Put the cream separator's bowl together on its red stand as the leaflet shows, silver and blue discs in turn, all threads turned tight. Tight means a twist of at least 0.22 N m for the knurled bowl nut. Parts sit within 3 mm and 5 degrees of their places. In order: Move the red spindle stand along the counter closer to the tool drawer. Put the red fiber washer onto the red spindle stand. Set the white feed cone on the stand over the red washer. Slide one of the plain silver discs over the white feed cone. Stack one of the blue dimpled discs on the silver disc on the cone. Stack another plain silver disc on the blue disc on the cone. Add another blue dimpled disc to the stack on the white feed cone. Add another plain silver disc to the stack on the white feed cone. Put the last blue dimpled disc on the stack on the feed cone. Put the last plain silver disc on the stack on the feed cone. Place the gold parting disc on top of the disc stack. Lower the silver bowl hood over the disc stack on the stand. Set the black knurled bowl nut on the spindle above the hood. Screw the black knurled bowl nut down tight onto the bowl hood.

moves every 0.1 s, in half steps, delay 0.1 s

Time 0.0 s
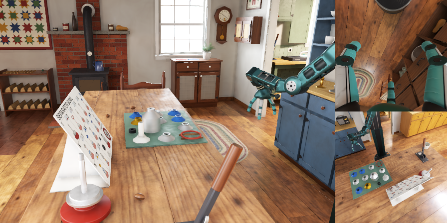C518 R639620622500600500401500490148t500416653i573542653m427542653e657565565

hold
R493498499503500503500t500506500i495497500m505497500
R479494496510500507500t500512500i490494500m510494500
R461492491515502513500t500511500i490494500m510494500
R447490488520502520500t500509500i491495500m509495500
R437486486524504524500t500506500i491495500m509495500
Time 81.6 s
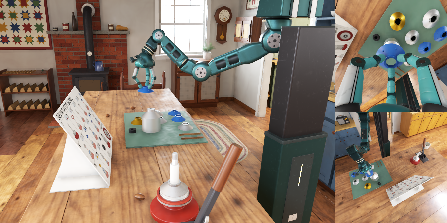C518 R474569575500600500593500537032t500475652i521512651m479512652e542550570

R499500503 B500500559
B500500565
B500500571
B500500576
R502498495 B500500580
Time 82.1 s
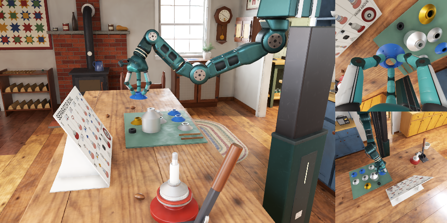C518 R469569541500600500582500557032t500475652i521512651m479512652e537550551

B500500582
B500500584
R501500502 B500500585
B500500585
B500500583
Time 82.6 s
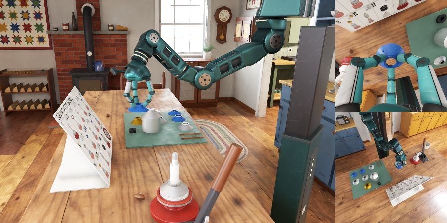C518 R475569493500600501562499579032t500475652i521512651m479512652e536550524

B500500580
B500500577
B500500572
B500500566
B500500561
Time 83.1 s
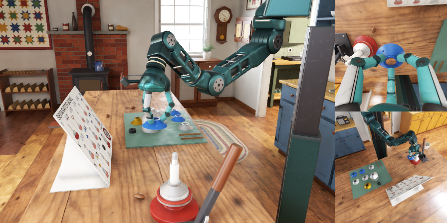C518 R491569455500600501539499592032t500475652i521512651m479512652e543550499

R499500503i495496498m506496497 B500500554
B500500546
R499498503i495496498m506495497 B500500537
R499498503i495496498 B500500528
Ri495496498 B500500519
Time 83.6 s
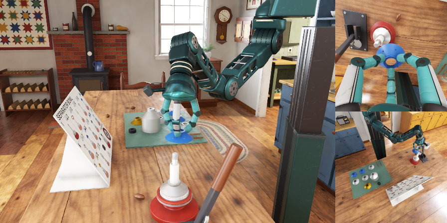C518 R511569429500600501519499598032t500475652i521512651m479512652e551550484

R499500503i495496498m506495497 B500500510
R497500503i495496498m506495497
Ri495495498m506495497
Ri495495498m506495497
Ri495495498m506495497
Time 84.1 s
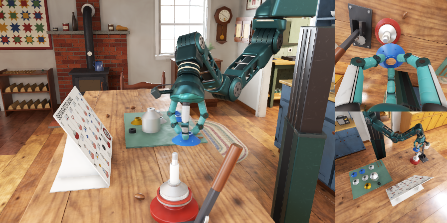C518 R514569425500600501515499599032t500475652i521512651m479512652e553550482

Ri495495498m506495497
Ri495495498m506495497
Ri495495498m506495497
Ri495495498m506495497
Ri495495498m506495497
Ri495495498m506495497
R499500498i495495497m506495497
R492504491502500499500i495495497m506495497
R482508484i495495497m506495497
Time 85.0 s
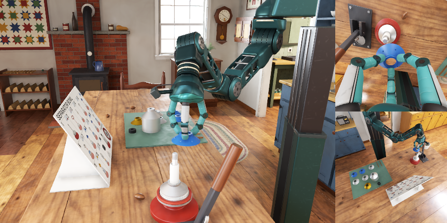C518 R514569425500600501515499599032t500475652i521512652m479512652e553550482

R478510479503502501500i495495498m506495497
R478510479503502501500i495495498m506495497
R480508480504500500500i495495498m507495497
R481510482t500506498i493494496m508494496
R484516483503500501500i492493496m509493496
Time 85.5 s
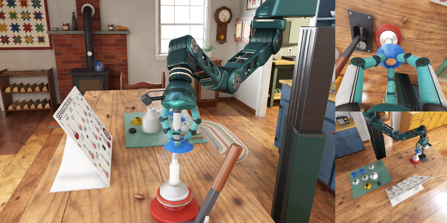C518 R508572420500600504516496599032t500475652i521512652m479512652e551543479

R486526489i493494496m508494496
R492542492i492493496m509493495
R497556499i494494497m508494496
R500554500t500504499i496495498m506495497
R500544500i496495498m506495497
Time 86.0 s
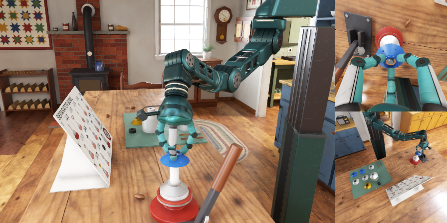C518 R506582417500600505516495599032t500476652i521512651m479512651e551541479

R500534500i496495498m506495498
R500530500i496495497m506495497
R500536500i496495497m506495497
R501544502i496495498m506495497
R500548500i496495498m506495497
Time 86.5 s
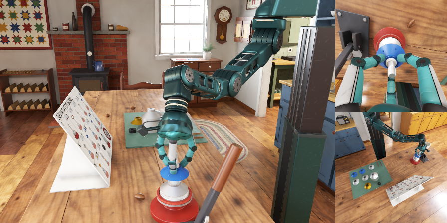C518 R506592417500600505516495599032t500475652i521512651m479512651e552545480

R500546500i496495498m506495497
R500536500i495495498m505495497
R500522500i495495498m505495497
R500510500i496495498m505495497
Ri496495498m506495497
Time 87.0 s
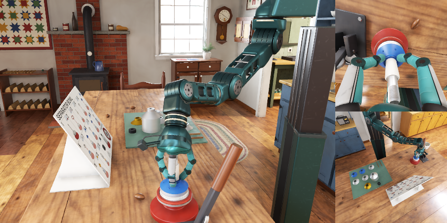C518 R506601417500600505516495599032t500475652i521512651m479512651e553548481

Ri496495498m506495497
Ri496495498m506495497
Rt500503499i497496499m504497499
Rt500501500i499499500m501499500
Rt500499500i501500500m499500500
Rt500498500i501501500m499501500
Rt500498500i502501500m498501500
Rt500497500i502501500m498501500
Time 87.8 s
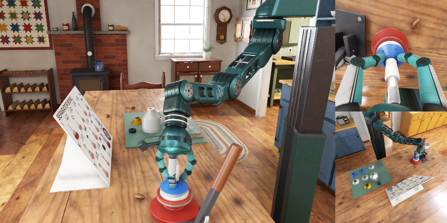C518 R506602417500600505516495599036t500474652i523513652m477513652e553548481

Rt500493500i506503500m494503500
Rt500488500i511506500m489506500
Rt500484500i515509500m485509500
R500498500t500487500
Ri507504500m493504500
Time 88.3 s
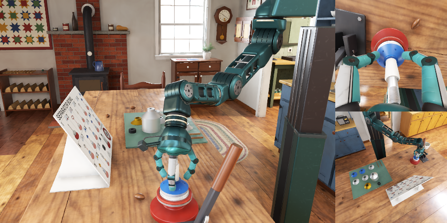C518 R506602417500600505516495599065t500459652i535520652m465520652e553548481

hold
Ri502501501
Rm499501501
R501494502
R501476502
R500454500
R500430500
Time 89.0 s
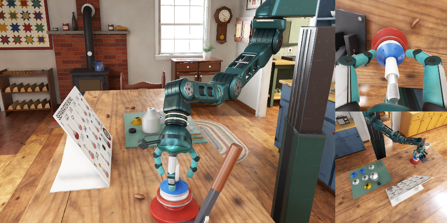C518 R506600417500600505516495599076t500454652i541523653m460523653e553548481

R500414504500502500500
R495408519500504500500
R490416542500508500500
R484448573499512498500
R478484599499516498500
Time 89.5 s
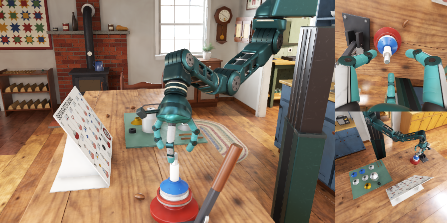C518 R505581420500600504518496598076t500454652i541523653m460523653e551545481

R476510609499518498500
R476520609502520499500
R477528606502520499500
R479532606500520500500
R486534607500520500500
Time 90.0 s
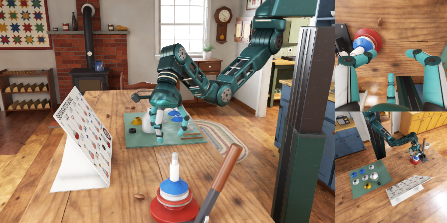C518 R499579448500600503535497594076t500454652i541523653m460523653e548559495

R490532607500520500500
R497530606500520500500
R504530608501520497500
R510530607501522497500
R514530605500522500500
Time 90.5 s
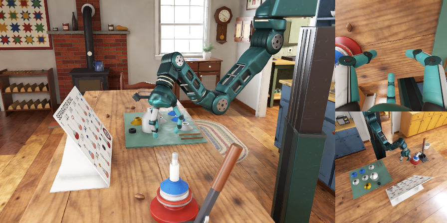C518 R497588476501600502551498586076t500454652i541523653m460523653e551573512

R515528605501522502500
R518528606500522500500
R520528605500524500500
R524528605502526499500
R526526604502526499500
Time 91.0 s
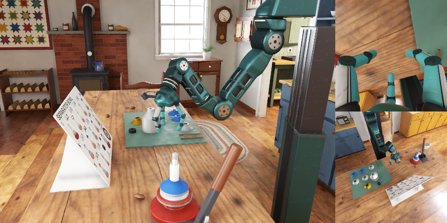C518 R502595504500600500568499573076t500454652i541523653m460523653e559584527

R528526603500526500500
R528526603500528500500
R530526603502530499500
R530526603502530499500
R532526602500532500500
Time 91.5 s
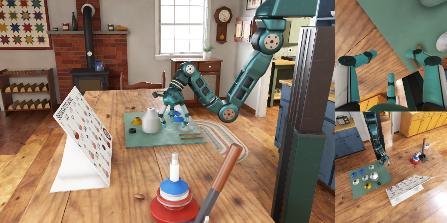C518 R508601529500600500583500556076t500454652i541523653m460523653e570591540

R532526604500532500500
R534524603502534499500
R535524600502534499500
R535524598503534501500
R533524595502532499500
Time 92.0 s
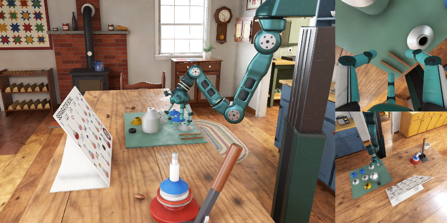C518 R518609559500600499596500526076t500454652i541523653m460523653e581595547

R532520587502530499500
R525516568500524500500
R516512547501516502500
R509506525502508499500
hold
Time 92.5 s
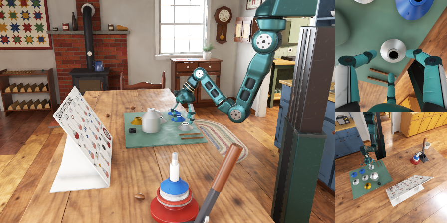C518 R525613579500600499600501503076t500454652i541523653m460523653e587596551

hold
hold
hold
hold
hold
R500518500501500502500t500503501i497498500m503498500
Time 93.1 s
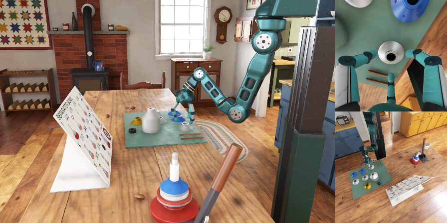C518 R525614580500600500600500502076t500454652i541523653m460523653e587596551

R500536500t500509501i492495500m508495500
R502536499t500512500i489494500m511494500
R500522500t500513500i489494500m511494500
R500512500t500513500i489494500m511493500
Rt500512500i489494500m511494500
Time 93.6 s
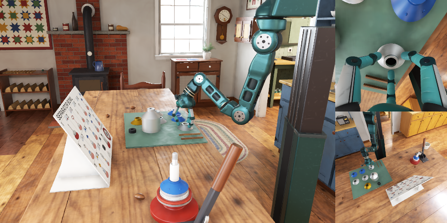C518 R525620580500600500600500502050t500467653i529517653m471517653e590597549

Rt500504498i495497498m505497498
Rt500505497i492495496m508495496
hold
Ri494497498
R498498496
R497486488500496500500
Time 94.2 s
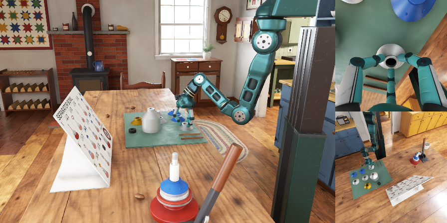C518 R526620580500600500600500502035t500475651i523513651m478513651e590597549

R495470474500490500500
R492460447500482500500t500504499i495497498m505497498
R491458421500474500500t500505499i494496498m506496498
R490462404500468500500t500506498i492495497m508495497
R488466394500466500500t500507498i491495497m509495497
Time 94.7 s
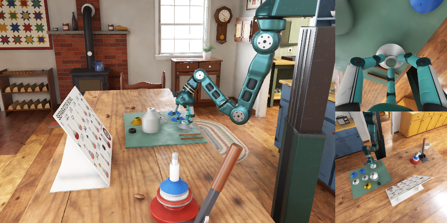C518 R524613569500600501599500514033t500475651i522513651m479512651e588596548

R487470390497464499500t500507497i490494496m510494496
R485474391497462499500
R485476391497462499500i491495496
R487476390500462500500
R487476390500462500500
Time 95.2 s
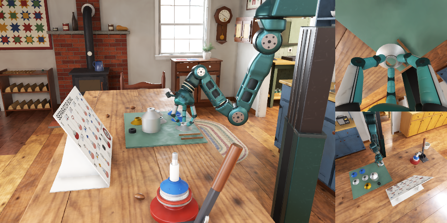C518 R521605541500600501589500545032t500476651i521512651m479512651e582595542

R487474390498464501500
R487474390497466499500
R487472390497468499500
R487470390498468501500
R486468393498470501500
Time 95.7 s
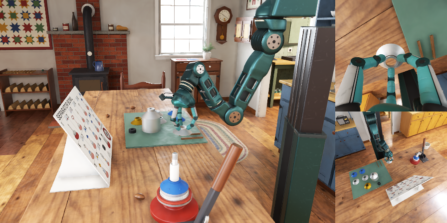C518 R517599512500600501570500571032t500476651i521512651m479512651e571591532

R486466395498472501500
R488466394498474501500
R488464394500476500500
R486462395500478500500
R486460395498478501500
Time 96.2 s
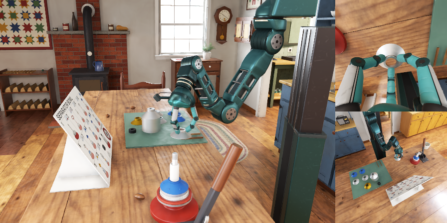C518 R514591486499600501552500586032t500476651i521512651m479512651e561583517

R488460394497480499500
R489458396497482499500
R487458396498482501500
R487458396498484501500
R486460395498484501500
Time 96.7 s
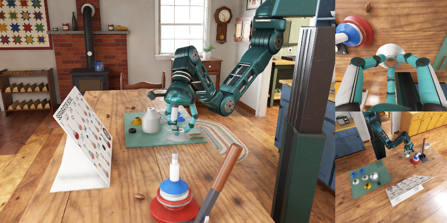C518 R510579456500600501534499594032t500476651i521512651m479512651e553569500

R486462395498486501500
R486468395499486503500
R488476398499488503500
R488488407498490501500
R490508432496492502500
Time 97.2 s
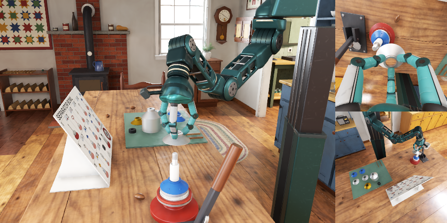C518 R507571428500600501521499598032t500476651i521512651m479512651e550548483

R494522457496494502500
R496520482
hold
hold
hold
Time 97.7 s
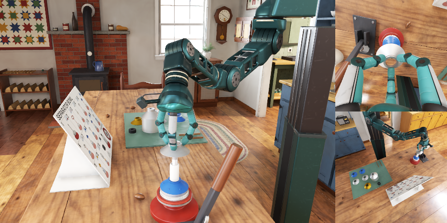C518 R506573417500600500516500599032t500476651i521512651m479512651e550541479

R498522501502500499500
R497542499506500499500
R496556502506500499500
R498556501506500499500
R498548501
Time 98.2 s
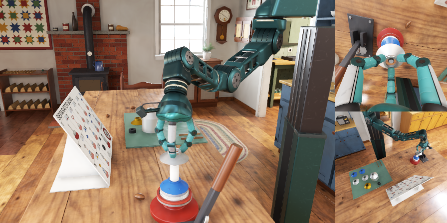C518 R505580417500600503516497599032t500476651i521512651m479512651e551542479

R500534500
R500532500
R500534500500500500500
R498544501
R498548501
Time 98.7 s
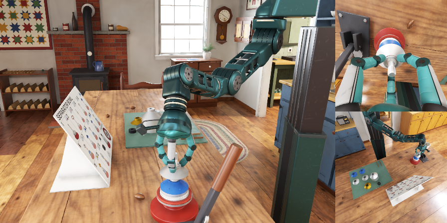C518 R506591417500600505516495598032t500476651i521512651m479512651e552544480

R498540501
R498524501
R498512501
hold
hold
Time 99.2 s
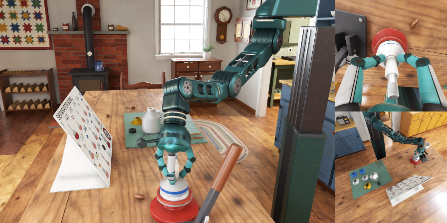C518 R506600417501600505516495599032t500476651i521512651m479512651e552547480

Rt500505499i493496497m508495497
Rt500501500i498499499m503498499
Rt500499500i501500500m499500500
Ri501501500m499501500
Rt500498500i502501500m499501500
Rt500497500i503501500m498501500
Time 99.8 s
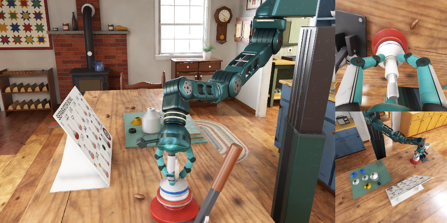C518 R505600417500600505516495599034t500475652i522512651m477513652e552547480

Rt500493500i506503500m495503500
Rt500488501i511506501m489507500
Rt500484501i514508501m486508500
Rt500487501i512507501m488507501
Rt500492500i508505500m493504500
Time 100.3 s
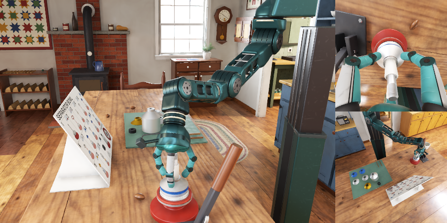C518 R505600417500600505517495598053t500465652i530517652m470518652e552547480

hold
Ri502501500
Rt500499500
hold
R500498500
R500494500
R500478500
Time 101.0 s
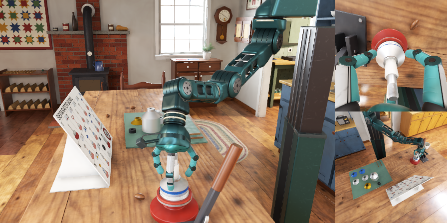C518 R505600417500600505516495598075t500454652i540523652m460523652e552547480

R500456500
R500430500
R502412504
R500408524500504500500
R499420548500508500500
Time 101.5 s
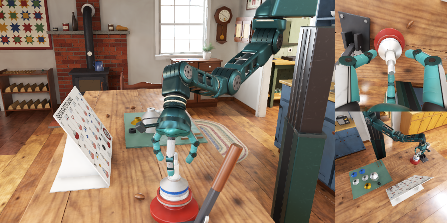C518 R505589417500600505516495599075t500454652i540523652m460523652e551543479

R498454580500512500500
R498486604499514498500
R496510615501516497500
R496518615502518499500
R497526613502518499500
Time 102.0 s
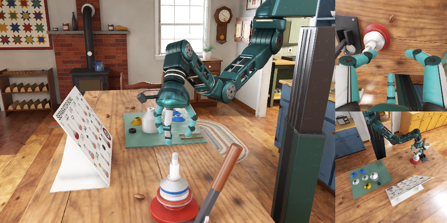C518 R505575435500600503525497597075t500454652i540523652m460523652e550555489

R498530610502518499500
R496532611501520497500
R496532611501522497500
R497534613500522500500
R499532612500522500500
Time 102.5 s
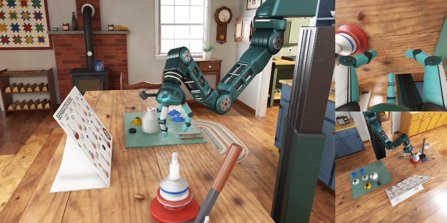C518 R504582464501600503541497591075t500454652i540523652m460523652e551571506

R501530611502524499500
R503528610502524499500
R504528609500526500500
R504526609500526500500
R504526609502528499500
